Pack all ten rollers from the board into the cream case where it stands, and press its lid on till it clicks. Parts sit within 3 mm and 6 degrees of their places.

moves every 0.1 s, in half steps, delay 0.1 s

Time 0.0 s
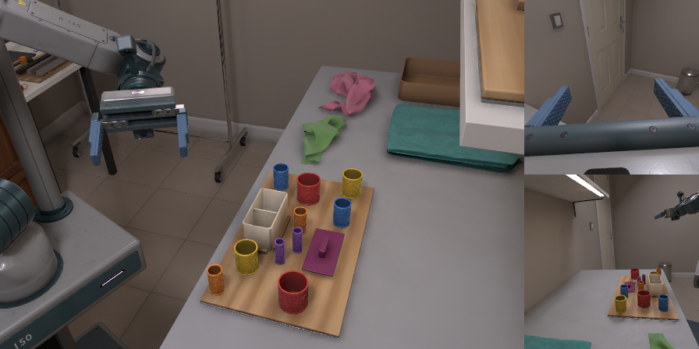C536 R452593392517518403402497482110e367543424

hold
R501504506502496500500
R506510515504490503500
R512520532505482505500
R520532549507474507500
R524538560511466510500
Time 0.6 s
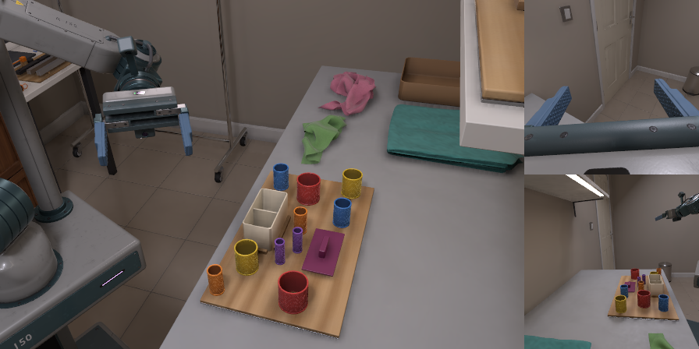C536 R454596397525521406404495473110e366544424

R526540564513464510500
R524542564511464510500
R526542566511464510500
R526542566513464510500
R524540566513464510500
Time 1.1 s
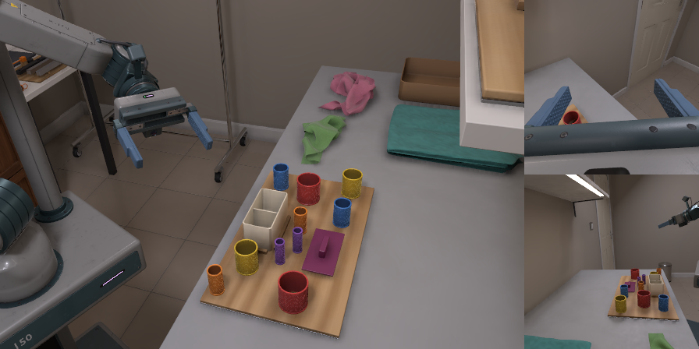C536 R460607414551533421418492444110e363544425

R522540565513464510500
R521542567513464508500
R521542567511464508500
R523542568511462510500
R521540567513462510500
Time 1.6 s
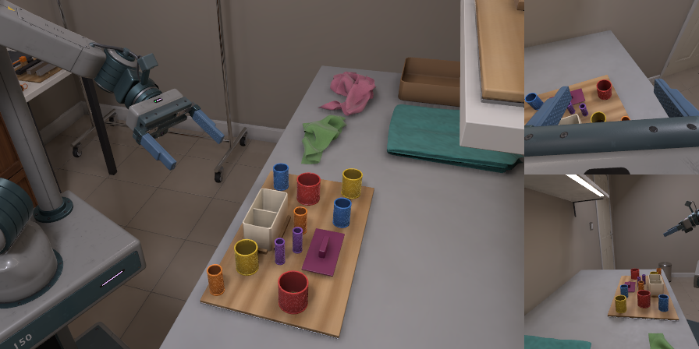C536 R466618431570545445441493420110e362544424

R519540567513464510500
R517538567511466510500
R518538563509468509500
R514530548509474507500
R508518531507482505500
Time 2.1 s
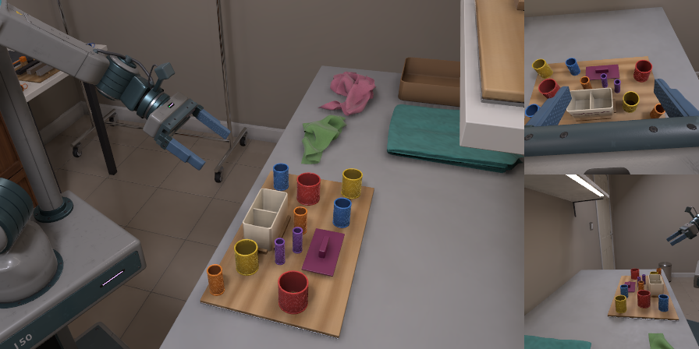C536 R471628448578556472468498405110e366544424

R504508517504490503500
R501504506
hold
hold
R501500496500500500461
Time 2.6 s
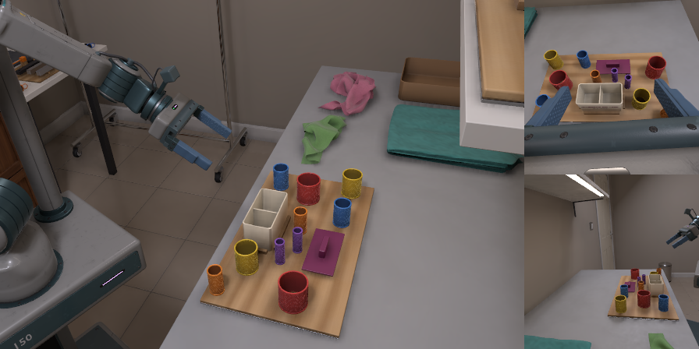C536 R472630452579558479474500403110e368543424

R508506487500498500500
R518514472500496500500
R533526450500494500500
R545536431500492500500
R551544420502490500500
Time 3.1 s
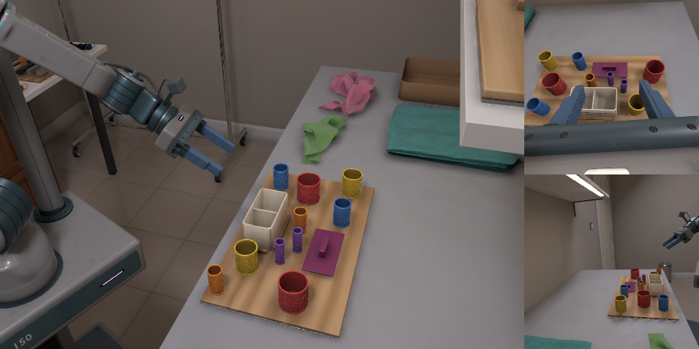C536 R477634444580557481477500403071e370543423

R553546416502490500500
R551548416500488502500
R551548416500488502500
R551546416502490500500
R551546420502490500500
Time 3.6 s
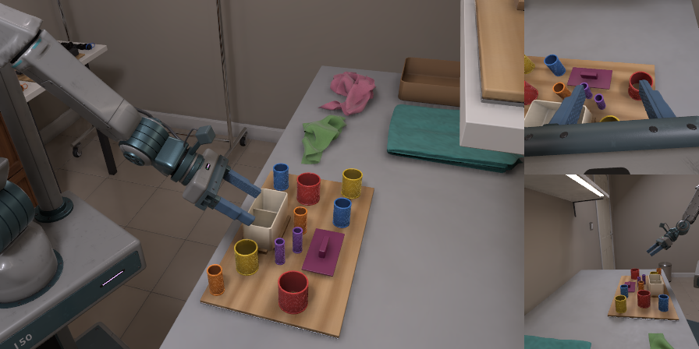C536 R490646422580559489486501401071e385545418

R547546432500490500500
R544546441500492500500
R543548453500494500500
R543556461500496500500
R539558477e565552418
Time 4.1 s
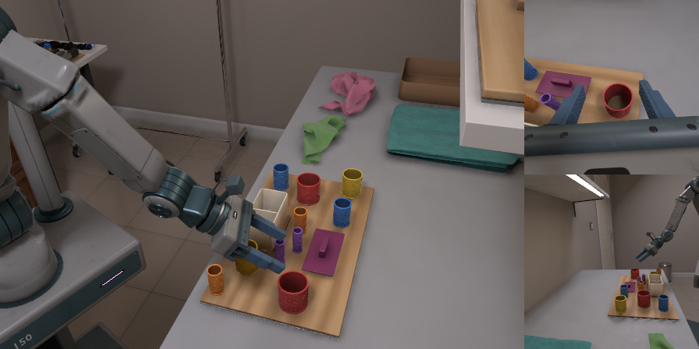C536 R502659406580560495493501400071e403551399

R530546490e548542442
R515528496e529526467
hold
hold
R500500500
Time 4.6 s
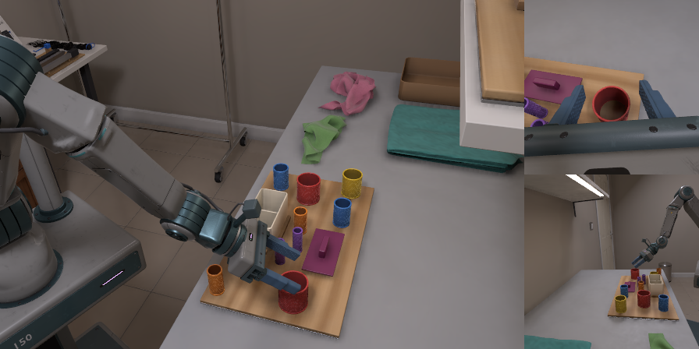C536 R508667404580560496494501400071e414560386

hold
R500504500
R500510502
R499520504e515516482
R500526502e518524472
R498528500e518524472
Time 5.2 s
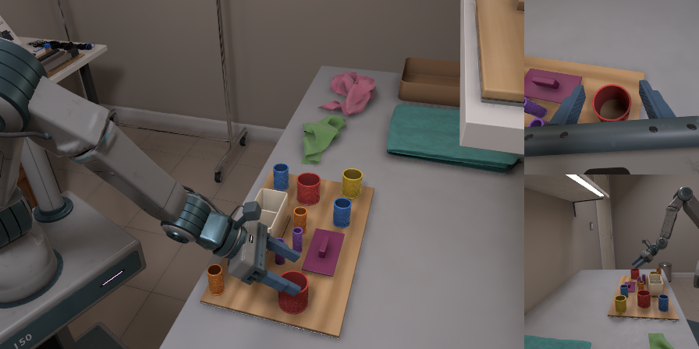C536 R508669404580560496494501400071e416562385

R498522500e515520476
R500514502e511516481
Re504508488
R500502500
hold
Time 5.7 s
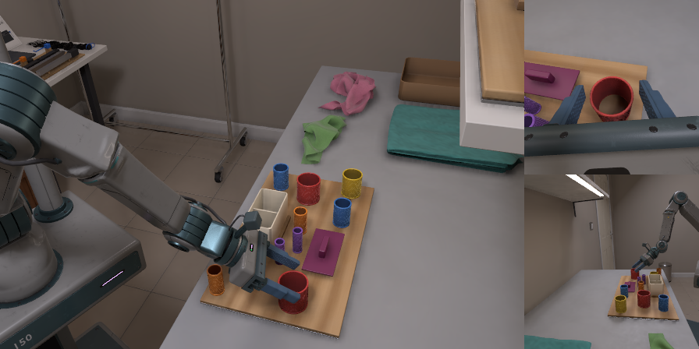C536 R507674405580560496494501400071e419567379

R500500498500500500481
hold
hold
hold
R500494502500500500494
R497482504e486492498
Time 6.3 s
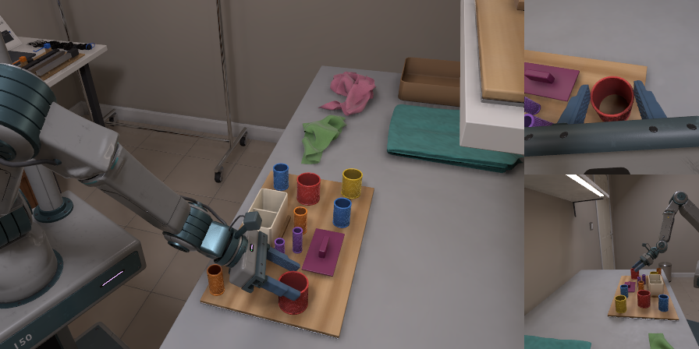C536 R508674405580560496494501400057e419567379

R494466513e474484495
R488446533500498500500e462472509
R483434554500496500500e455456538
R479432570500494500500
R475442579
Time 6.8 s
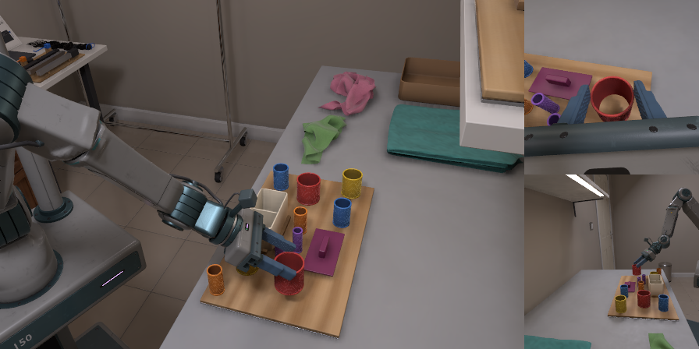C536 R505664411580560497495501400057e412561382

R470456587500496500500
R470470593500496500500
R467488595500494500500
R470500593
R473506583500496500500
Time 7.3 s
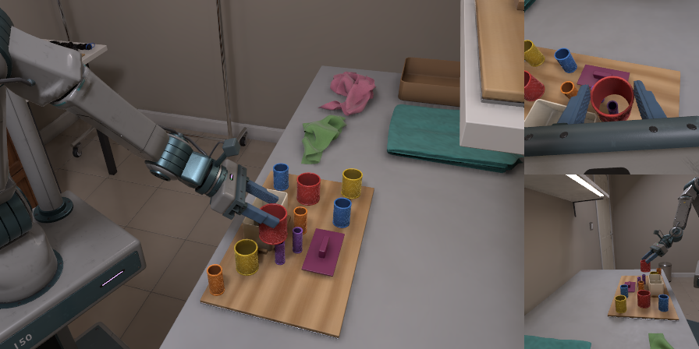C536 R498654434580560500500501400057e405552399

R477506568
R484506544
R491504525502498500500
R496500512
hold
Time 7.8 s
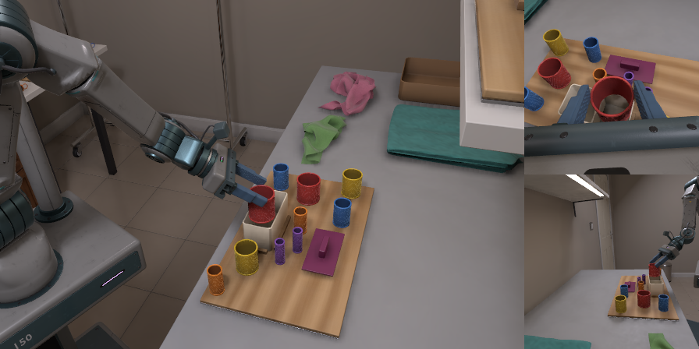C536 R493655449580560502502501400057e409553405

hold
hold
R500506498
R498512500
R498516500
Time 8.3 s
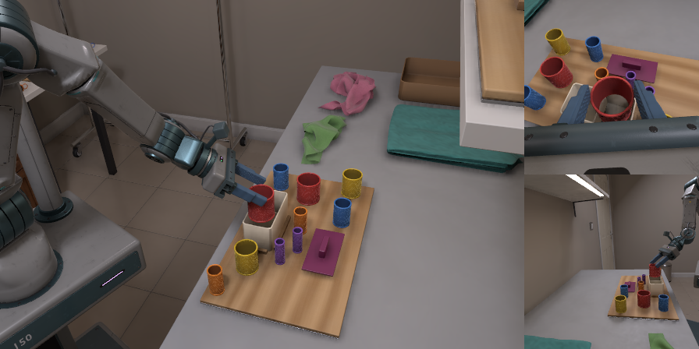C536 R493656449580560503502502400057e409553405

R500520500
R500528500
R500538500
R500542500
R500542500
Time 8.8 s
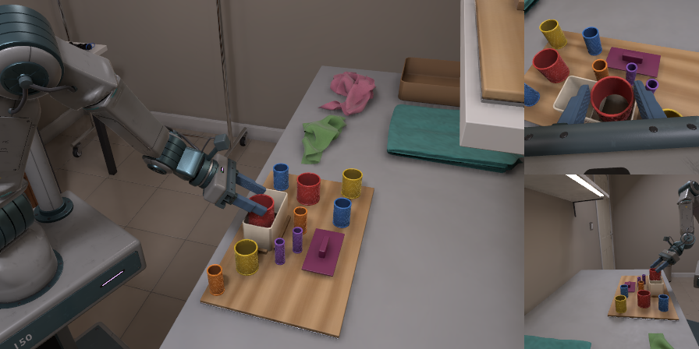C536 R492663449580560503502502400057e417557403

R500534500
R500522500
R498510500
R498504500
hold
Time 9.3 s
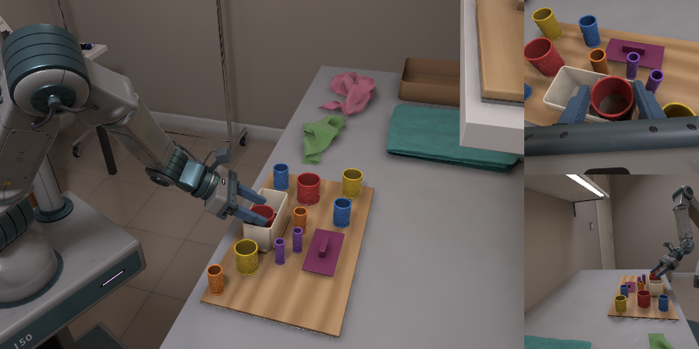C536 R492670449580560503502502400057e425563401

hold
R500500500500500500510
R500500500500500500506
hold
hold
R500496500
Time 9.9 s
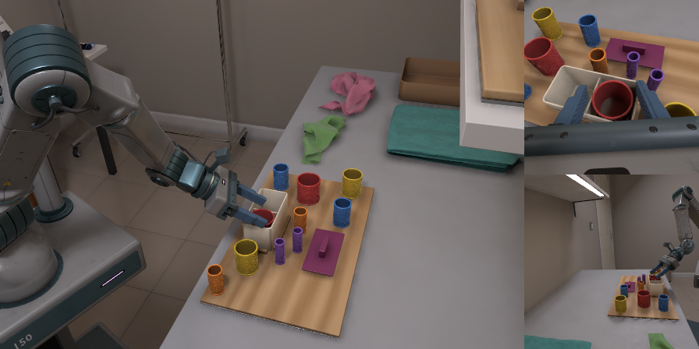C536 R492670449580560503502502400063e425563401

R500482500
R505470507500500500508
R526472532500494502500
R550482561499486504500
R566496579499482504500
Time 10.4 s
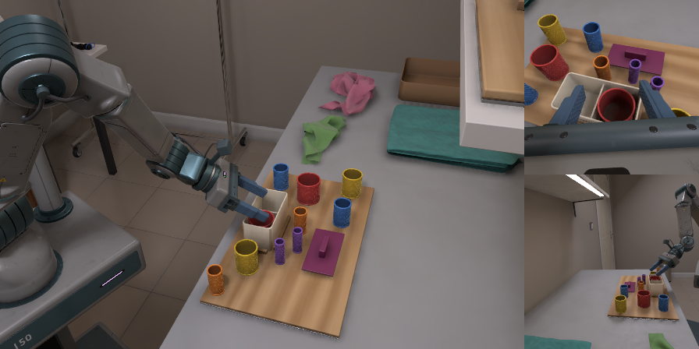C536 R493666451580560503502502400071e422560403

R567504588500480502500
R569508588498478502500e558544522
R569510586497480504500
R562508577499482504500
R553506570500484502500
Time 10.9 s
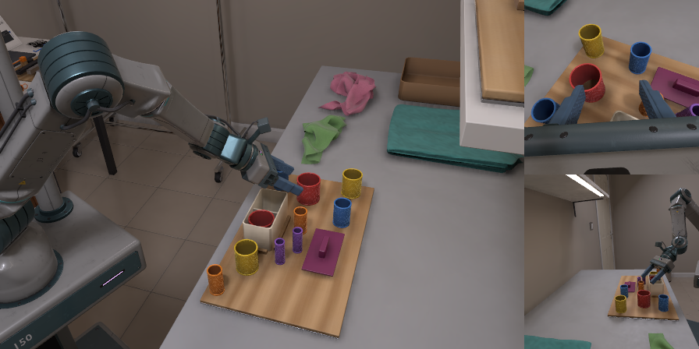C536 R513666474576563517521501402071e434569409

R538504547500488500500
R522502529500492500500
R509502511
R503500504
hold
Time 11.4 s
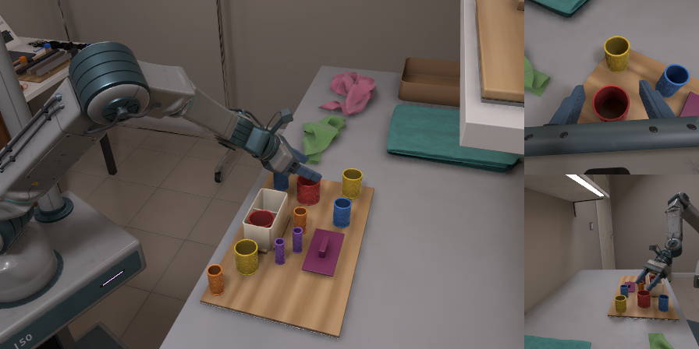C536 R521667485573564524530501405071e440574414

hold
R498508500
R500520502
R500528502
R500528502
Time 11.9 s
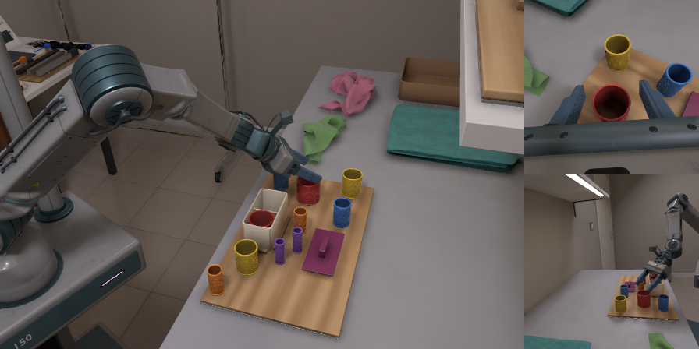C536 R521669486573564524530501405071e441576414

R500524500
R500518500
R500510500
hold
hold
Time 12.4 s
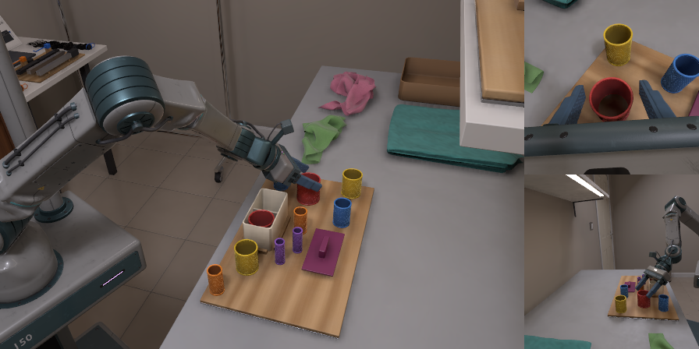C536 R522674486574564524530501405071e444580414

R500498498500500500481
hold
hold
hold
R500498500
R498486500500500500495
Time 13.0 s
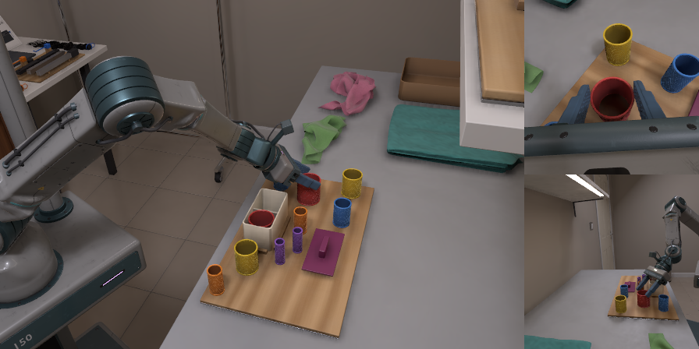C536 R522674486573564524530501405056e444580414

R496470497
R489444490500504500500
R480422481500508500500
R464416469500512500500e432432495
R449428457500516500500
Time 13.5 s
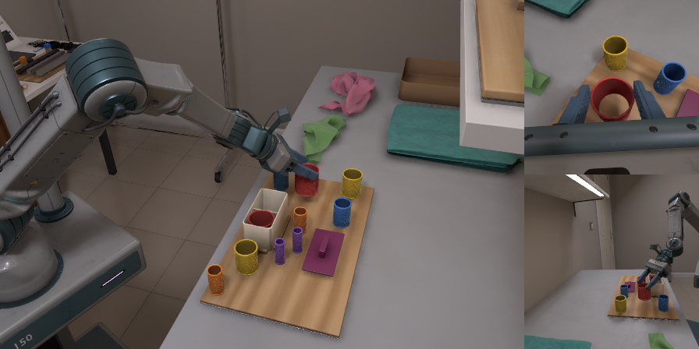C536 R520664484574563522527501404056e437571415

R439458443500518500500
R430484436500518500500
R433502439500516502500
R444508448500514502500
R462508465500510500500
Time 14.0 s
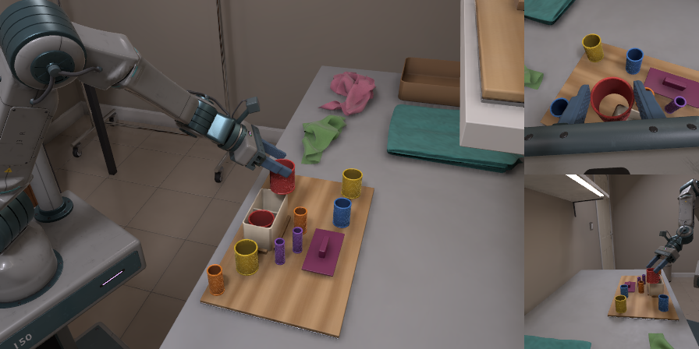C536 R504654470577563511513501401056e419557412

R477506479500506500500
R487504490
hold
hold
hold
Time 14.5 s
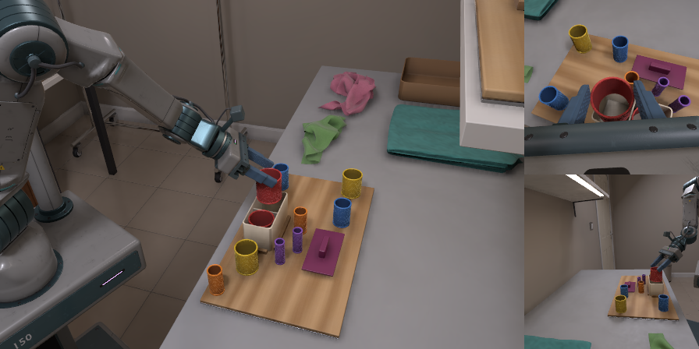C536 R498655464577564507508501400056e415555412

R502504500
R502510500
R502516500
R500520500
R500528500
R500536500
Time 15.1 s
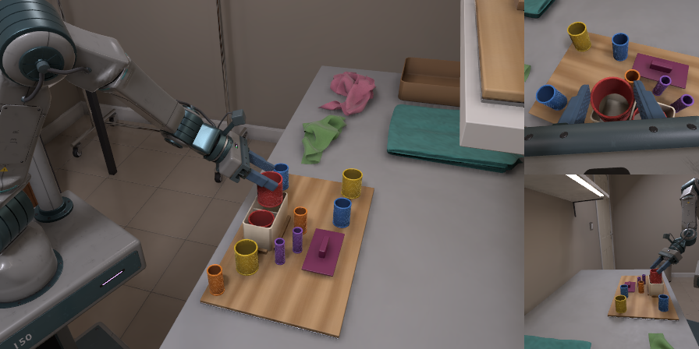C536 R498659465577564507508501400056e418557411

R500542500
R500542500
R500534500
R500522500
R498510500
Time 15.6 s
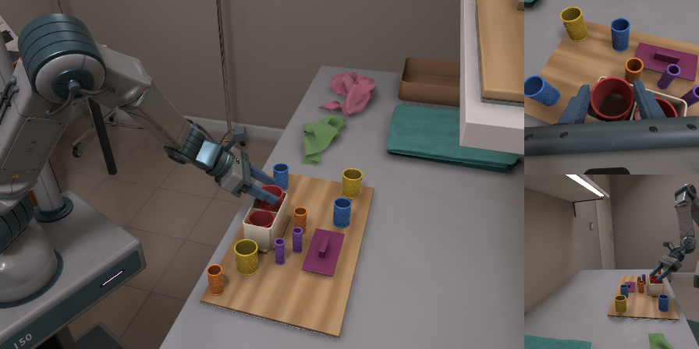C536 R498668465577564507508501400056e428563410

hold
hold
hold
R500500500500500500510
R500500500500500500507
hold
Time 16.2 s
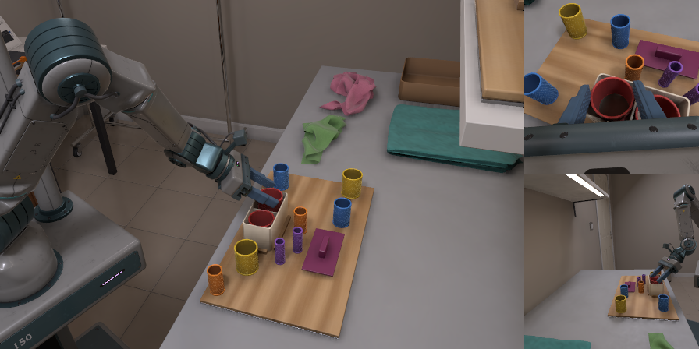C536 R498670465577564507508501400056e429564410

hold
R500492498
R502476500
R519470509500498498500
R551474525501494496500
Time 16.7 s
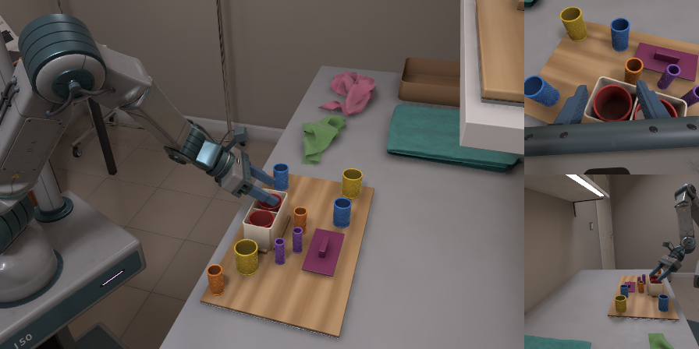C536 R499667465577564507508501400063e427563410

R582488539501492496500
R595498547501490494500e554546505
R596504549501488494500
R599506547501488494500
R599504547501488492500
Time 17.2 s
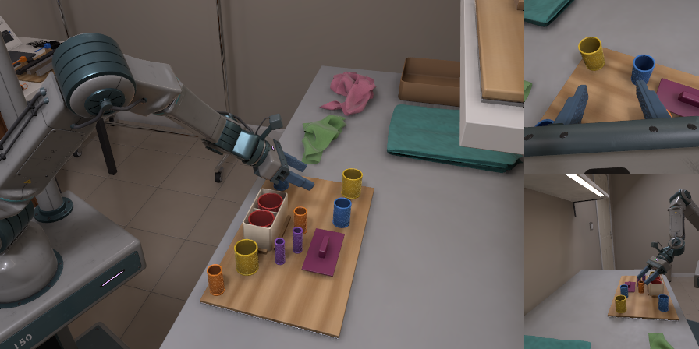C536 R521665475578560514517501401063e436570412

R596504549501488492500
R591506544503490494500
R583506541503490494500
R564504533501492494500
R544502520
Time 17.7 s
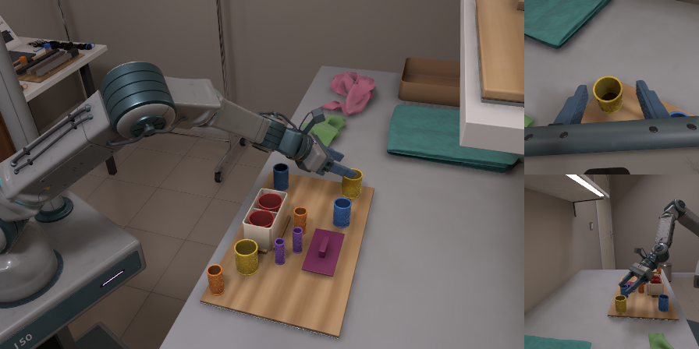C536 R544667487580556522526501403063e448584419

R522500513500498498500
hold
hold
R500498498
hold
R500504500
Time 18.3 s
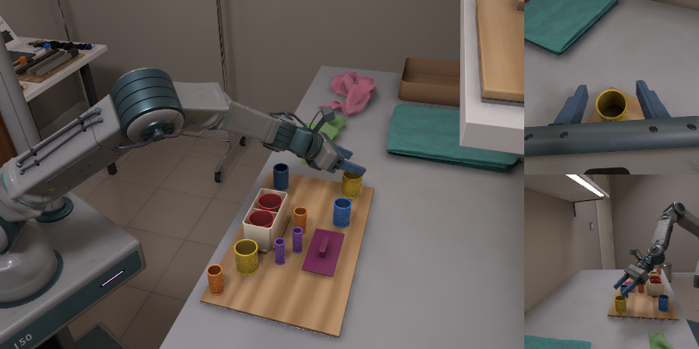C536 R549667490580555523527501404063e450588422

R500514502
R500524502
R500530502e515526490
R500528500500498500500e513524490
R500522500
